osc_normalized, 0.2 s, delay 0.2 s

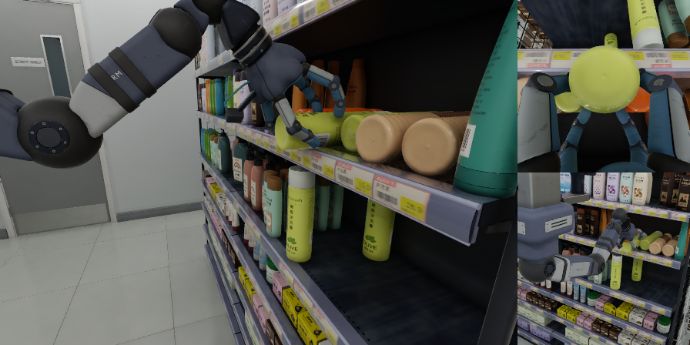R 698 -4 1207, 71 0 -71, 50 70 50, 74, tips 0 -48 146, 48 2 146, 0 42 146, -43 0 146. Base. Camera 438 -413 1252, 34 90 -28, 94 -35 -1

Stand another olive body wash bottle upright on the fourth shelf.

[-0.068, 0.000, 0.003, 0.000, 0.000, 0.000, -0.01, 0.000, -0.007, 0.001, 0.000, 0.000, 0.000, 0.000, 0.007, 0.003, -0.008, 0.000, 0.004, 0.000, 0.000, 0.000]
